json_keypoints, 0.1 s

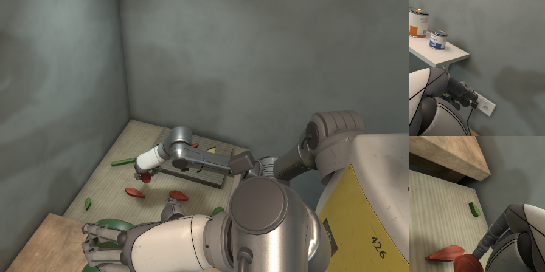R 518 -530 98, 12 -28 -95, 96 27 4, 20, tips 14 24 134, 16 73 136, 7 48 68, -11 46 61. L 511 -24 629, 34 -72 -60, -91 -42 0, 104, tips 9 10 133, 25 -112 135, 6 -113 135, -11 -113 131. Camera 475 233 1039, -15 -71 -69, -99 13 9
{"right": {"points": [503.4, -496.0, 211.9, 498.1, -535.3, 96.9, 537.0, -524.4, 98.4], "thumb": [14.2, 23.9, 134.1], "index": [16.2, 73.0, 135.6], "middle": [7.2, 48.0, 68.1], "ring": [-10.7, 46.1, 60.7]}, "left": {"points": [471.0, 62.8, 701.5, 455.2, -50.3, 629.5, 567.3, 2.1, 628.9], "thumb": [8.8, 9.9, 133.1], "index": [24.9, -112.5, 134.8], "middle": [6.5, -112.5, 135.3], "ring": [-11.4, -113.2, 131.3]}}

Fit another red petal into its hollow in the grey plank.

{"right": {"points": [466.6, -544.5, 208.1, 457.5, -578.2, 92.6, 482.6, -578.4, 93.4], "thumb": [14.6, 35.4, 132.0], "index": [17.6, 62.0, 133.1], "middle": [7.2, 47.6, 68.4], "ring": [-10.7, 46.0, 60.8]}, "left": {"points": [471.0, 63.0, 701.4, 455.4, -50.2, 629.5, 567.4, 2.3, 629.0]}}
